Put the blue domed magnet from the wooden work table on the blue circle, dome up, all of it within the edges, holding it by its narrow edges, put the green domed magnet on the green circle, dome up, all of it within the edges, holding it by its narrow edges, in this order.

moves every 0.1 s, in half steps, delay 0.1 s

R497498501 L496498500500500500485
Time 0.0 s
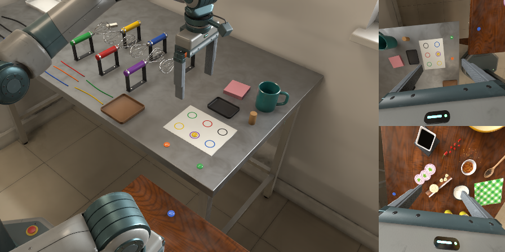C544 R479674312500600500442500419128e403619277 L508656454500600500442500419128e450607513

L495502493
L493510483500500500485
R496498498 L489524460500498500500
L483540437500498500485
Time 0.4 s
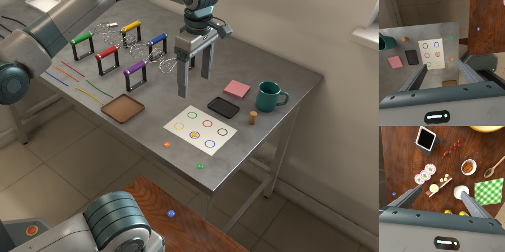C544 R479674313500600500442500419128e403619277 L508657452500600500442500419098e450606513

L478556416500496500500
L476566402500496500485
L474572394498494499500
L474574390498494499485
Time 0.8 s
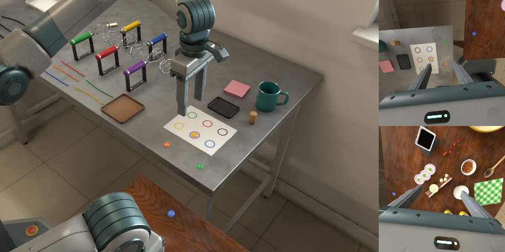C544 R479674312500600500442500419128e403619277 L505666439500600501444501417068e453601508

L472574389496494498500
L472574389498494499485
L472576389496492498500
L472576389
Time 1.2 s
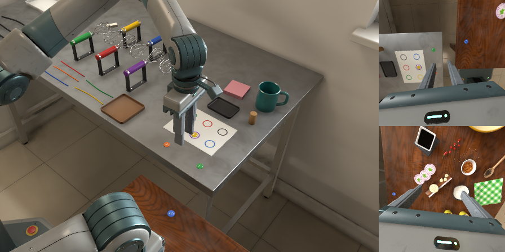C544 R479674312500600500442500419128e403619277 L501679421500600501447501415038e460593495

L472576389496494500500
L472576389497494501500
L474580394497494501500
L477584405498494499500
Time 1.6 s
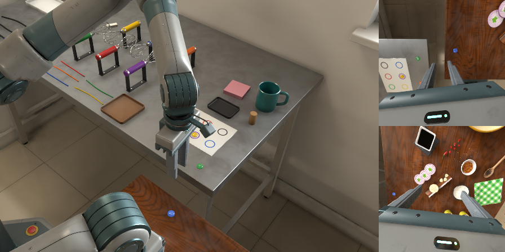C544 R479674312500600500442500419128e403619277 L497692403500600501450501413038e469588477

L480582422
L485576443
L489562460
L493544474
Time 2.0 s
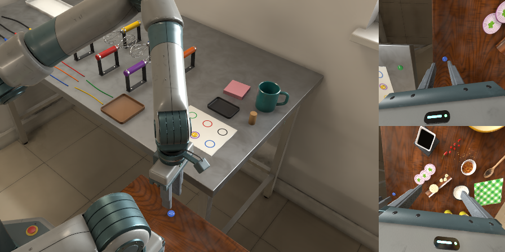C544 R479674312500600500442500419128e403619277 L495705391500600501452501412038e477589460

L497526485
hold
L497502496
hold
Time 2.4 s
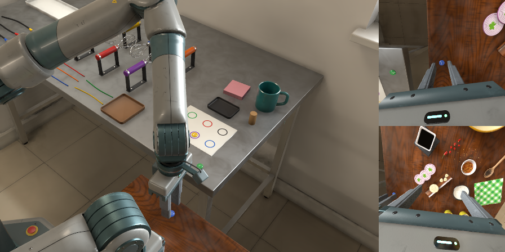C544 R479674312500600500442500419128e403619277 L494710388500600500452500412038e479591455

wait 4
L497496501
hold
L496496500
L496496500
hold
hold
L497498501
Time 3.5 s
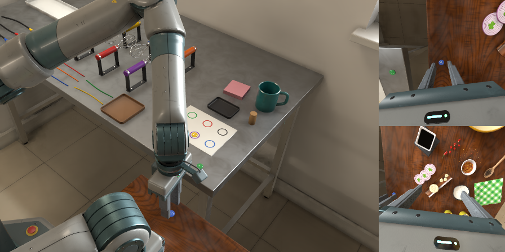C544 R479674312500600500442500419128e403619277 L494710388500600500452500412038e479591455

L500506500
L500516500
L500524500500498500500
L499528502
L499524502e513524498
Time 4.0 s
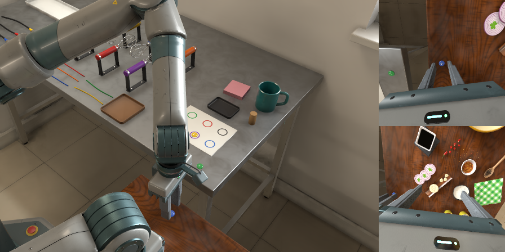C544 R479674312500600500442500419128e403619277 L494712388500600500452500412038e480592454

L498518499498500499500e510520498
L498510499
hold
L497500501
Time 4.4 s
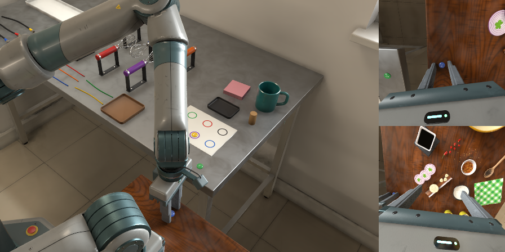C544 R479674312500600500442500419128e403619277 L495716388500600500452500412038e481595454

hold
L497498501500500500462
hold
hold
hold
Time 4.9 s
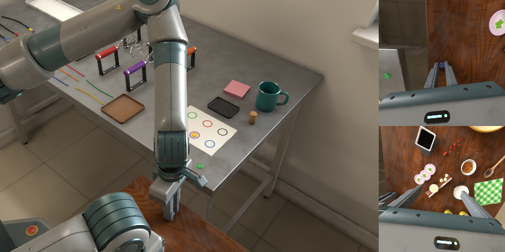C544 R479674312500600500442500419128e403619277 L495716388500600500452500412019e481595454

L496496498
L496490498
L498480499
L497466501
L497460501
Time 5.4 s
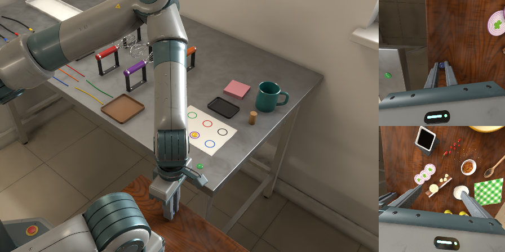C544 R479674312500600500442500419128e403619277 L495714388500600500452500412019e480594455

L497462501
L498470499
hold
hold
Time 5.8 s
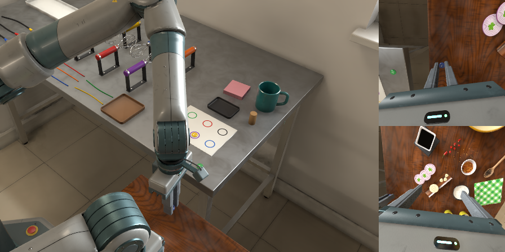C544 R479674312500600500442500419128e403619277 L494709388500600499452500412019e479592456

hold
hold
L501486507500498500500
L505474516500496500500
L515458537500494500500
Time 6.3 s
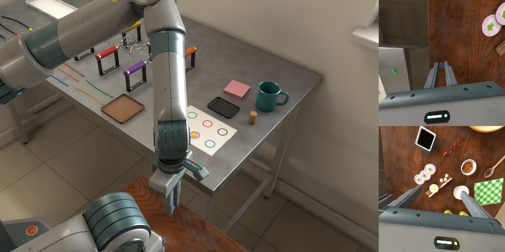C544 R479674312500600500442500419128e403619277 L495708389500600500453500412019e478591458

L525450560500490500500
L536456586500486500500
L545468604503484499500
L550482616503482499500
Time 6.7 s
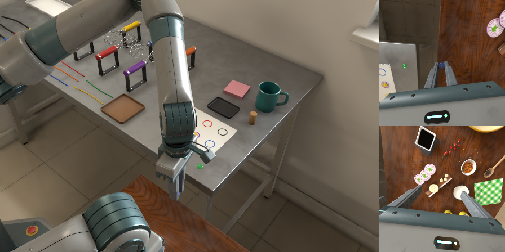C544 R479674312500600500442500419128e403619277 L499701397500600499457499410019e475591468

L554490618503482499500
L555496621503480499500
L555498621503482499500
L554498622503482499500
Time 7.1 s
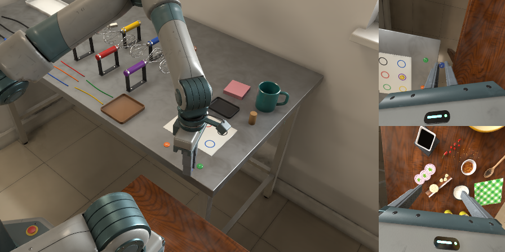C544 R479674312500600500442500419128e403619277 L507699416500600499466499406019e469596484

L554498622503482499500
L552504617503484499500
L549512609503488499500
L541524591503492499500
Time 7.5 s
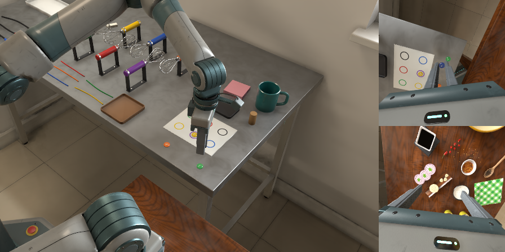C544 R479674312500600500442500419128e403619277 L517700438500600499477499403019e463606500

L531530570
L519530546
L509526527
L502516513
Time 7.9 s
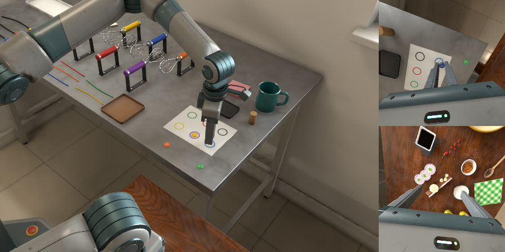C544 R479674312500600500442500419128e403619277 L523705449500600500479500402019e462611503

hold
hold
hold
hold
L496502500
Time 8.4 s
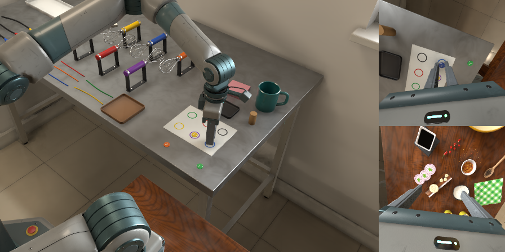C544 R479674312500600500442500419128e403619277 L523707450500600500479500402019e462612504

L496508500
L496514500498498499500
L497516501
L497514501
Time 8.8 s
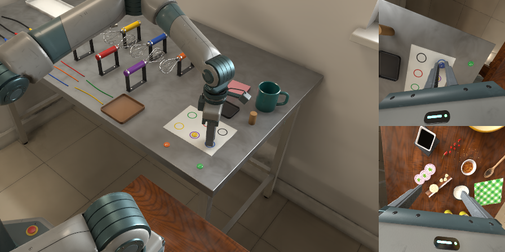C544 R479674312500600500442500419128e403619277 L523709450500600500480500402019e462612504

L497510501
L498506499
L496502498500500500510
L496500498500500500506
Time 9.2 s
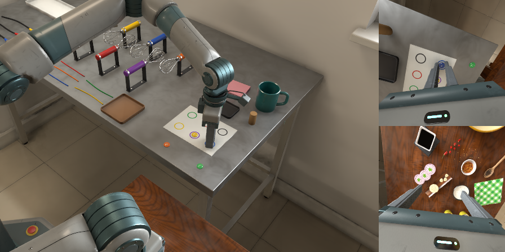C544 R479674312500600500442500419128e403619277 L523711450500600500480500402019e462614504

hold
L497500501
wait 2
L497484501
L496468495500500500503
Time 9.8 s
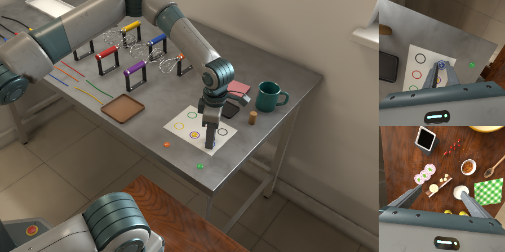C544 R479674312500600500442500419128e403619277 L523711450500600500480500402025e463613503

L488446476500498500500
L478434450501496498510
L467448420501494498500
L460470398500492500503
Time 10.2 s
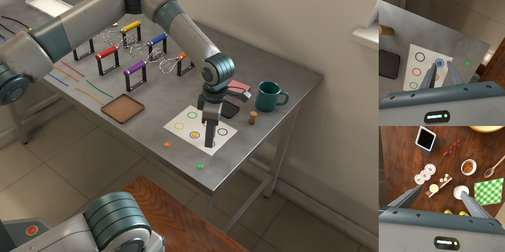C544 R479674312500600500442500419128e403619277 L522704447500600500481500402035e462610503

L460498398500490500500
L465514412499490502500
L475524440499492502500
L484524467
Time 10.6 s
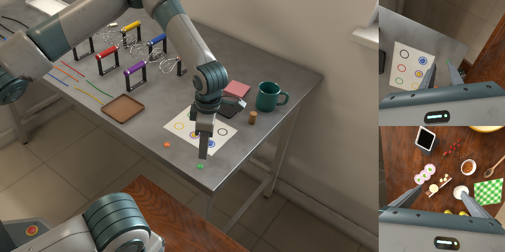C544 R479674312500600500442500419128e403619277 L516702431501600501486501401038e467601493

L490516484
hold
hold
hold
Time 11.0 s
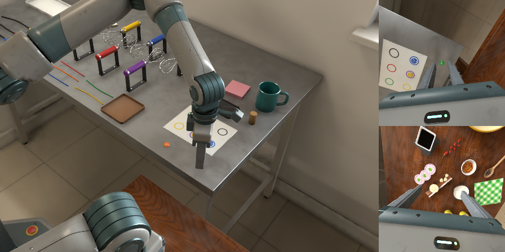C544 R479674312500600500442500419128e403619277 L515705427500600500488500401038e469601489

hold
L497506501
L499514502
L499524502
L498526499
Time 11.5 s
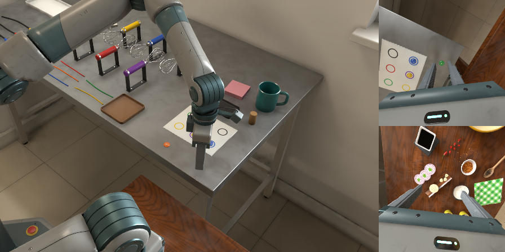C544 R479674312500600500442500419128e403619277 L514706427500600500488500401038e469601489

L498522499
L498516499
L497508501499498497500
hold
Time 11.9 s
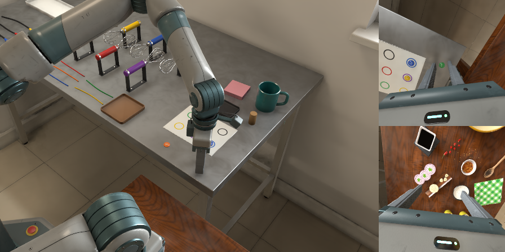C544 R479674312500600500442500419128e403619277 L515711427500600500488500401038e471603488

hold
L496500500500500500500
hold
L496500500500500500462
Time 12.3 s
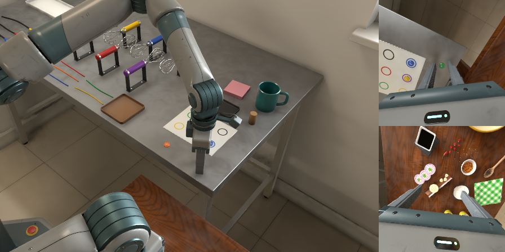C544 R479674312500600500442500419128e403619277 L515711427501600500489500401038e470603488

hold
hold
hold
hold
L498494499
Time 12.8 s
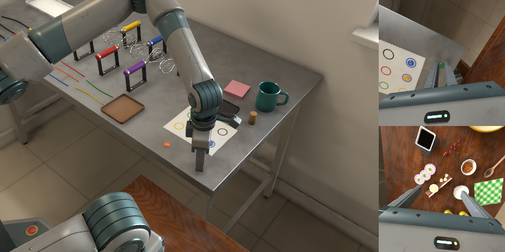C544 R479674312500600500442500419128e403619277 L515711427501600500489500401019e470603488

L498488499
L498474499
L497460501
L497458501
L497464501
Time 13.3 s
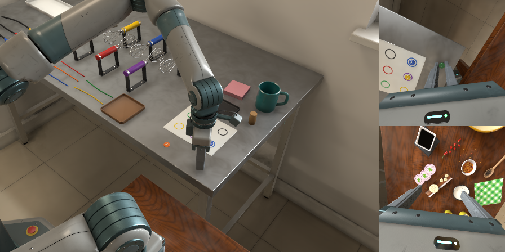C544 R479674312500600500442500419128e403619277 L515708427501600500489500401019e469602489

hold
L498488499
hold
hold
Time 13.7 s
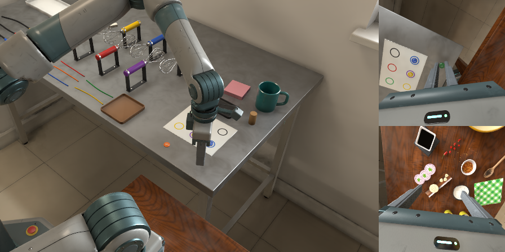C544 R479674312500600500442500419128e403619277 L515704427501600500489500401019e468600489

hold
L495488509500498500500
L494478520
L493472548500494500500
L491474574502490501500
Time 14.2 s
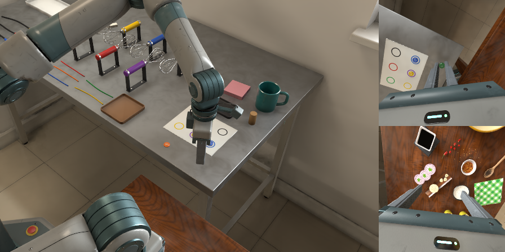C544 R479674312500600500442500419128e403619277 L515703428501600500489500401019e467600491

L490482594502488501500e456548581
L488488602502486501500e453578591
L487494599502488501500e452576583
L487498595502488501500e452540563
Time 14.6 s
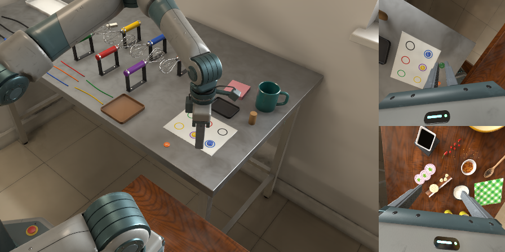C544 R479674312500600500442500419128e403619277 L513699441501600499495499400019e460608504

L488498588502488501500e455484535
L487498595502486501500e453448521
L486496610502484501500e447438520
L485500621502484501500
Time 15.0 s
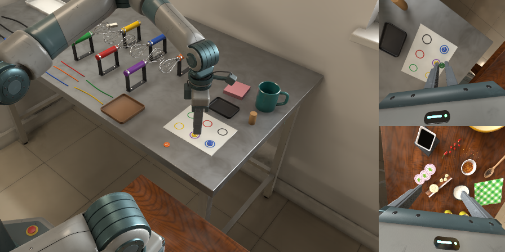C544 R479674312500600500442500419128e403619277 L512700456500600499502499400019e451610513

L484506622502486501500
L486516610502490501500
L489526587502492501500
L491532561
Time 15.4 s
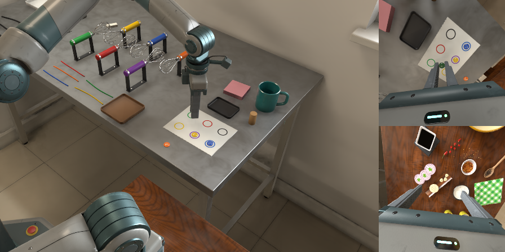C544 R479674312500600500442500419128e403619277 L510701475500600499510499401019e442602517

L494530537
L494522520
L496512507
L497502501501500498500
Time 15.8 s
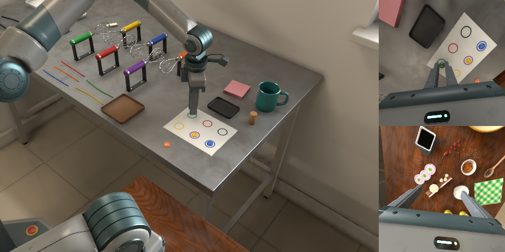C544 R479674312500600500442500419128e403619277 L509706484499600500513500401019e440602518

hold
hold
hold
L498504499
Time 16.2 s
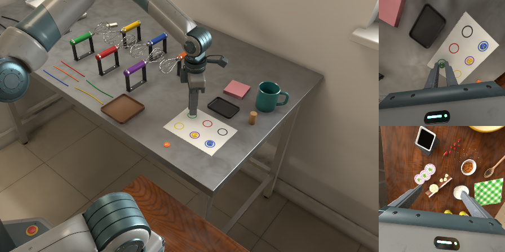C544 R479674312500600500442500419128e403619277 L509707484500600500513500401019e440602518

L498510499
L498516499
L497518501
L497516501
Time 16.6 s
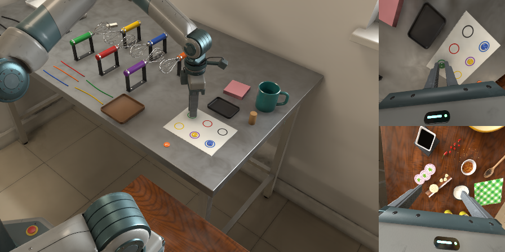C544 R479674312500600500442500419128e403619277 L509709484500600500513500401019e440603518

L497512501
hold
L498502499500500500510
L498500499500500500506
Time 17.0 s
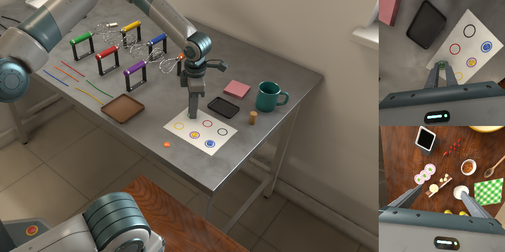C544 R479674312500600500442500419128e403619277 L509711484500600500513500401028e441604518

hold
hold
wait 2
L497492501
L498484499500500500505
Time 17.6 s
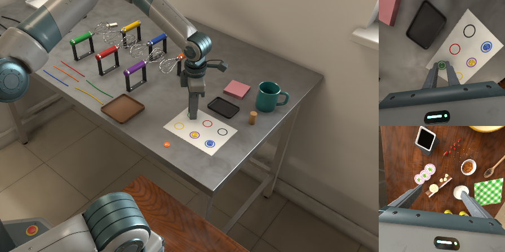C544 R479674312500600500442500419128e403619277 L509711484500600500513500401025e441604518

L496464498
L496446495501500498529
L497426489
L498410478498500499525
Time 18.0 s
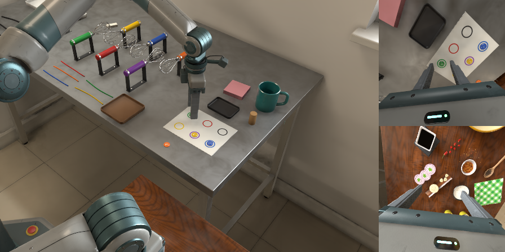C544 R479674312500600500442500419128e403619277 L509704483500600500513500401054e439601518

L496398464
L497394453500500500525
L494402450e501466480
L495414453500500500525e506470480
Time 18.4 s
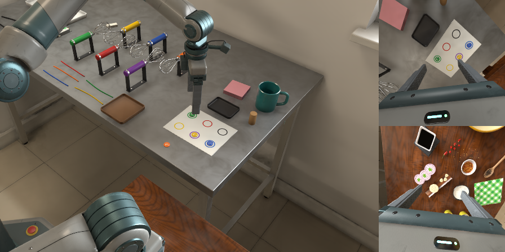C544 R479674312500600500442500419128e403619277 L509687477500600500513500401104e437595516

L495436461
L496456473
L496476487
R497498501 L497488494
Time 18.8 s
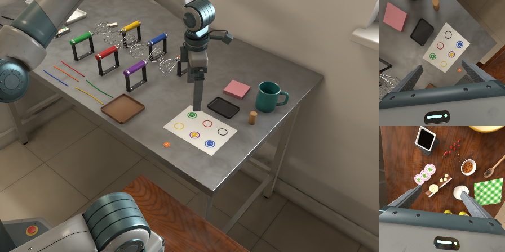C544 R479674312500600500442500419128e403619277 L509679472500600500513500401128e437591515

hold
hold
hold
hold
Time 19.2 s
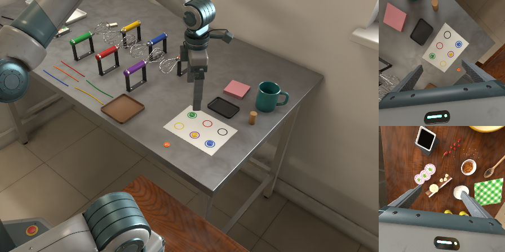C544 R479674312500600500442500419128e403619277 L509679471500600500513500401128e437591514

hold
hold
hold
hold
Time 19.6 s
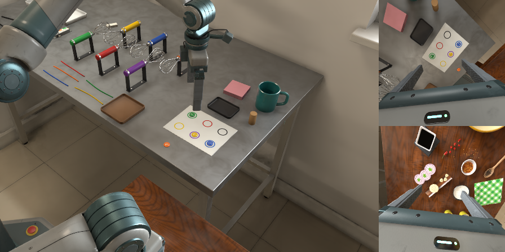C544 R479674312500600500442500419128e403619277 L509679471500600500513500401128e437591514

done
